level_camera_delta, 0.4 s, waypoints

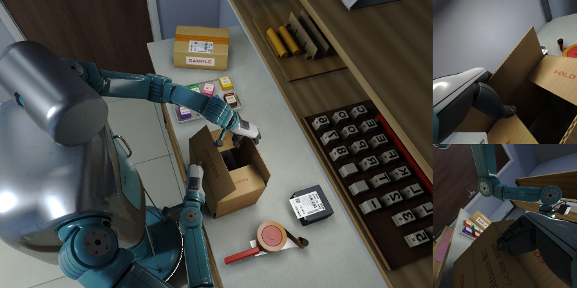R -33 955 437, 6 77 64, 9 -64 76, 0, tips 15 41 124, 21 51 126, 5 47 124. L 137 926 522, 1 100 0, -99 1 -11, 31, tips 15 -23 125, 22 -70 126, 4 -70 125. Base. Camera 1161, 4 87 49, 100 -4 0

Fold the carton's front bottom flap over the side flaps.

R507507505500503500500t500503499i500498500m500502500 L505500497500500500485t500500500i500508499m500500500 B500500500
